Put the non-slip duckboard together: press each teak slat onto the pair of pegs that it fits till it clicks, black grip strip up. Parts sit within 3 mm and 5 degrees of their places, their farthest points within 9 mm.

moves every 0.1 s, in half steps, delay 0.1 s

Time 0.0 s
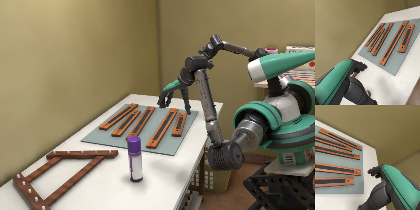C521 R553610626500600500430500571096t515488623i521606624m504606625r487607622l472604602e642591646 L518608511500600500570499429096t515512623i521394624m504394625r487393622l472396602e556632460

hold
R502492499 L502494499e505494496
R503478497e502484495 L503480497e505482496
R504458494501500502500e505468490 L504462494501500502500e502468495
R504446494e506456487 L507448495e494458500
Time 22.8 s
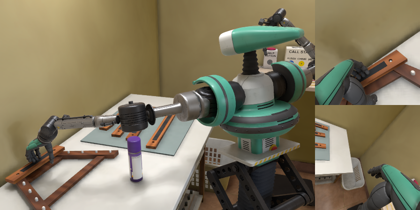C521 R637582646500600500451500587096t515488623i521606624m504606625r487607622l472604602e704593601 L378662516502600510591502458057t515489624i521418625m504417625r487417622l472415609e478601479

L503542497
L504542499
Lm501503503
hold
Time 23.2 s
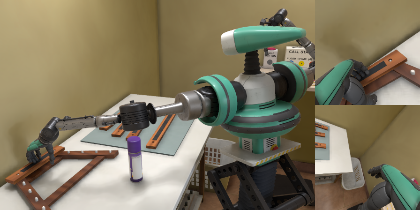C521 R638582646499600500451500587096t515488623i521606624m504606625r487607622l472604602e704593601 L378663516499599510591505459057t515489624i521418625m503417623r488418621l472415609e478602480

L505540496m501502504
Lm501502504
Lm501502505r500498500
L506534498i500497500m501501505r500496500l500499500
L506520498i500496500
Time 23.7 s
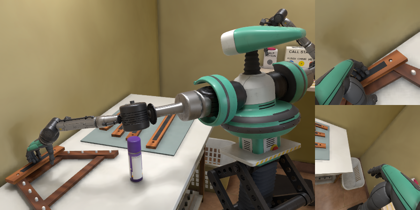C521 R638582646499600500451500587096t515488623i521606624m504606625r487607622l472604602e704593601 L378663516498599510591506459056t515489624i521419625m504418623r488418621l472415609e478602479

L509500501i500498500m501500505r500499500
L513474506498502488500
L522456526i500501500m500500502r500501500
L538446554501500496500m500500499
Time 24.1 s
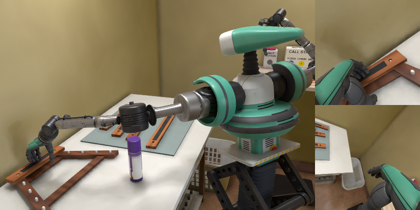C521 R637582646500600500451500587096t515488623i521606624m504606625r487607622l472604602e704593601 L379661516502600509591502458058t515489624i521416625m505417628r488415621l472414609e479601478

L557454575499498498500m499499497
L565468587500496500500
L564482592
L564492596502496499500
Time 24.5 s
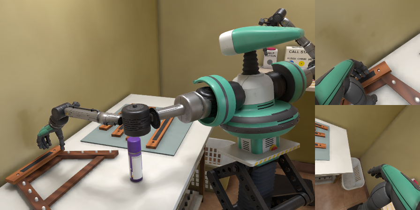C521 R637581646500600500451500587096t515488623i521606624m504606625r487607622l472604602e704593601 L387653527503600508591500459057t515489624i521417625m504417626r488416621l472414609e482601472

L566496595501496497500
L568498597501496497500
L568498595500496500500
L566500595500496500500
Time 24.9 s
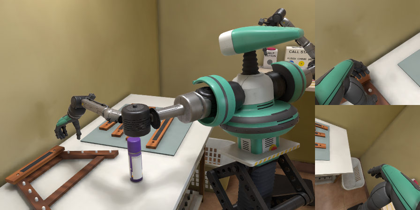C521 R637581646500600500451500587096t515488623i521606624m504606625r487607622l472604602e704593601 L401651548503600509593501462057t515489624i521417625m504416626r488416621l472414609e481601472

L566500595
L566500595502496499500
Re498500501 L565502594e483486547
L565500594500496500500
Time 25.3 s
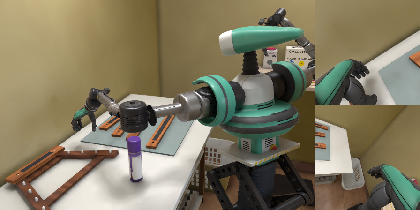C521 R637581646500600500451500587096t515488623i521606624m504606625r487607622l472604602e704593601 L414651567502600509594501465057t515489624i521417625m504416626r488416621l472414609e478600479

L565496594500496500500
L570502594500496500500
L568502595500496500500
L565502594
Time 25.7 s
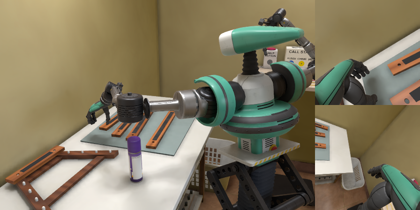C521 R637581646500600500451500587096t515488623i521606624m504606625r487607622l472604602e704593601 L428651586501600510595502467057t515489624i521417625m504416626r488416621l472414609e475596491

L565502594500496500500
L565504594e499484587
L566506595500496500500e506482594
L565510594500496500500
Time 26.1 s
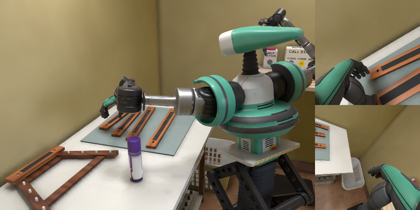C521 R637581646500600500451500587096t515488623i521606624m504606625r487607622l472604602e704593601 L441652605501600510595502470057t515489624i521417625m504416626r488416621l472414609e473594508

L560516585
L550524569501498502500
L534528547
L517526524
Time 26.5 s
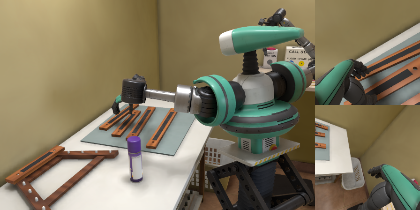C521 R637582646500600500451500587096t515488623i521606624m504606625r487607622l472604602e704593601 L453655622500600509596503472057t515489624i521417625m504416626r488416621l472414609e476593525

L505520507
hold
hold
hold
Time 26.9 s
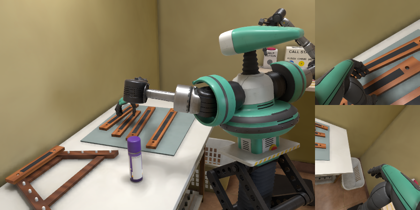C521 R637581646500600500451500587096t515488623i521606624m504606625r487607622l472604602e704593601 L455659626499600510596503472057t515489624i521417625m504416626r488416621l472414609e477594529

L499506498
L499516496
L499532496499498498500e501506504
L499540496e501508504
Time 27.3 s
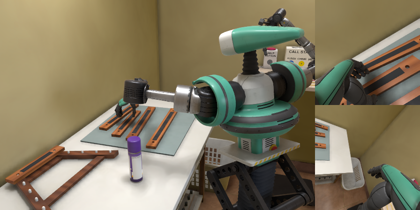C521 R637582646500600500451500587096t515488623i521606624m504606625r487607622l472604602e704593601 L455661625499600510596503472057t515489624i521417625m504416626r488416621l472414609e477595529

L499540498e501510504
L499534498t500497500i500503500m500503500r500503500l500503500
L500524500t500495500i500505500m500505500r500505500l500505500
L500516500t500495500i500505500m500505500r500505500l500505500
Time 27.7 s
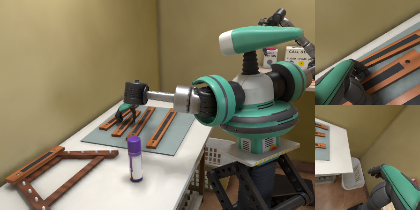C521 R637582646500600500451500587096t515488623i521606624m504606625r487607622l472604602e704593601 L455668625500600510596502473057t515489624i521417625m504417626r488416621l472415609e477597530

L500506500t500496500i500505500m500505500r500505500l500505500
Lt500496500i500505500m500505500r500505500l500505500
Lt500501500i500505500m500506500r500505500l500505500
Lt500498500i500501500m500501500r500505500l500504500
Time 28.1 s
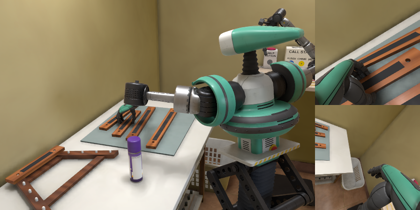C521 R637582646500600500451500587096t515488623i521606624m504606625r487607622l472604602e704593601 L455670625500600510596503473046t515485624i521423625m504423626r488423622l472423609e477598531

Lt500490498i500503499m500501499
Lt501481497i500505499m500501499r500501500
Lt501480497i500507499m500503499
Li499509499m500505499r500502499l500502500
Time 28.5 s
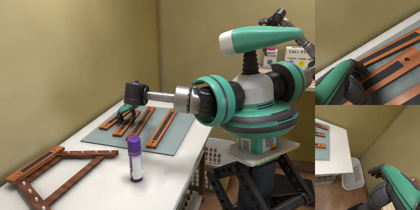C521 R637582646500600500451500587096t515488623i521606624m504606625r487607622l472604602e704593601 L455670625500600510596503473044t516483624i521424625m504424625r488424622l472425609e477598531

Li499510499m500506499
Lt500483497
hold
L500492500
L500476500
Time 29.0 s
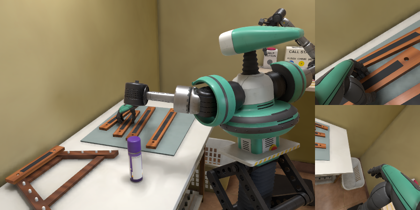C521 R637582646500600500451500587096t515488623i521606624m504606625r487607622l472604602e704593601 L455670625500600510596503473044t516483624i521424625m504424625r487424621l472427609e477598531

L495452491
L484430474501502502500
L469426447
L452438424501504504500t499483497e483476411
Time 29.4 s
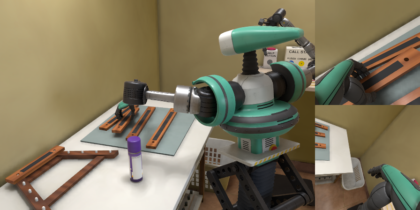C521 R637582647500600500451500587096t515488623i521606624m504606625r487607622l472604602e704593601 L453662623500600510596503472044t516483624i520424626m504424625r487424621l472427609e476595527

L441456406501504504500
L437472399501506504500
L436482398501506504500
L435490396502506506500
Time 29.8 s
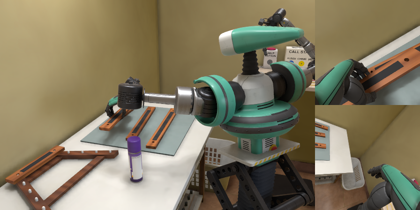C521 R637582646500600500451500587096t515488623i521606624m504606625r487607622l472604602e704593601 L442652606498599511595506470044t515483624i520424626m504424625r487424621l472427609e473593508

L436494398502504506500
L436498398501504504500
L436498398501504504500
L435498396501504504500
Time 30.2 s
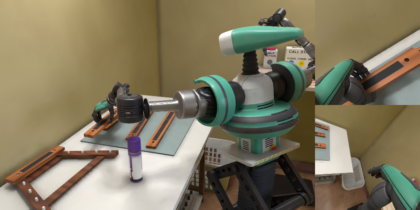C521 R637582646500600500451500587096t515488623i521606624m504606625r487607622l472604602e704593601 L429651585495599512594509466044t515483624i520424626m504424625r487424621l472427609e476598487

L435498396502504506500
L435498396502504506500
L435498396502506506500t498483497r500502500e535522443
L433498396502506506500e531524451
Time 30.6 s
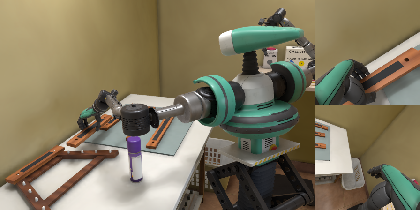C521 R637582646500600500451500587096t515488623i521606624m504606625r487607622l472604602e704593601 L416651564492599514592512463044t515483624i520424626m504424625r487424621l472427609e482602472

L436498398502504506500
L436500398501504504500
L436500398501504504500
L435502396500504506500
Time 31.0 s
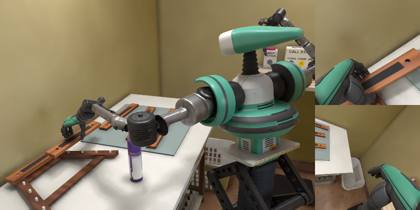C521 R637581646500600500451500587096t515488623i521606624m504606625r487607622l472604602e704593601 L403651544490598515590516460044t514483624i520424626m504424626r487424622l472427609e488605463

L435506396500504506500e512512487
L435510396500504506500t501482497
L441518406502504506500
L451528422501504504500
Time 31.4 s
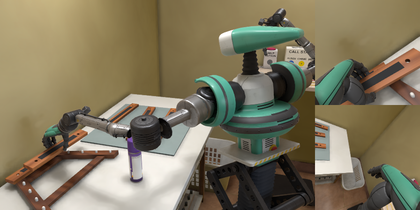C521 R637582646500600500451500587096t515488623i521606624m504606625r487607622l472604602e704593601 L390653523487598517589519458044t514483624i520424626m504424626r487424622l472427609e490607460

L467532448
L484530474499502503500
L497522492
L500512500
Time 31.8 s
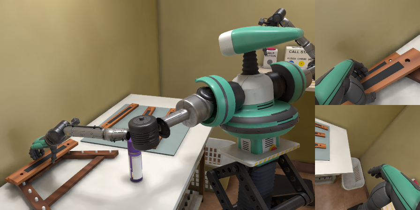C521 R637581646500600500451500587096t515488623i521606624m504606625r487607622l472604602e704593601 L383658511486597518587520456044t514483624i520424626m504424626r487424622l472427609e488608462

hold
L500498500
hold
L502498499
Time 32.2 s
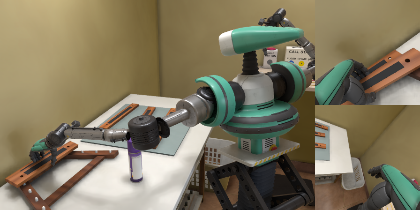C521 R637582646500600500451500587096t515488623i521606624m504606625r487607622l472604602e704593601 L382661511486597517587521456044t514483624i520424626m504424626r487424622l472427609e488608462

L503502501502498499500
L503506501
L503512501502496499500
L502514499
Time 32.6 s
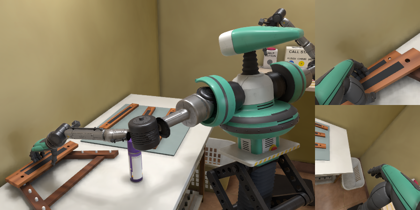C521 R637582646500600500451500587096t515488623i521606624m504606625r487607622l472604602e704593601 L383661511486597518588521456044t514483624i520424626m504424626r487424622l472427609e488608462

L500514500502498499500
L500512500
L500508500
L500504500
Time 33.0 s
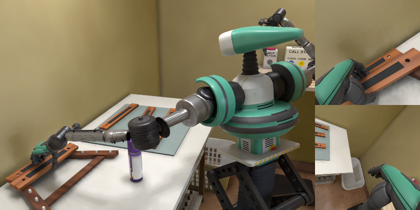C521 R637582646500600500451500587096t515488623i521606624m504606625r487607622l472604602e704593601 L383664511486597519588521458044t514483624i520424626m504424626r487424622l472427609e488608462

hold
hold
L500502500t501487498i500507499m500504499
Lt500496500i500502500m500501500r500501500
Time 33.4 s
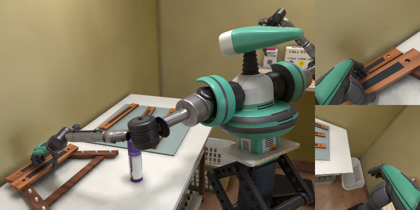C521 R637582646500600500451500587096t515488623i521606624m504606625r487607622l472604602e704593601 L383665511486597519588521458044t514483624i520424626m504424626r487424622l472427609e488608462

Lt500501500i500499500m500499500r500499500l500499500
L502500499t500501500i500499500m500499500r500499500l500498500
L504494499500500500500t500502500i500498500m500498500r500498500l500497500
L508486499499500496500t500502500i500498500m500497500r500498500l500497500
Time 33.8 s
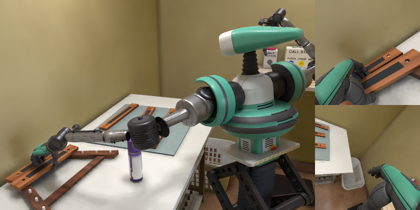C521 R637582646500600500451500587096t515488623i521606624m504606625r487607622l472604602e704593601 L383665511486597519588521458047t514484624i521422626m503423626r487422622l472427609e488608462

L514484497495500491500t500505500i500495500m500495500r500495500l500493500
L520484495493500487500m500496499l500491500
L520488495493500487500t501503500i500498500m500498500
L520492497493500486500t501501500r500499500
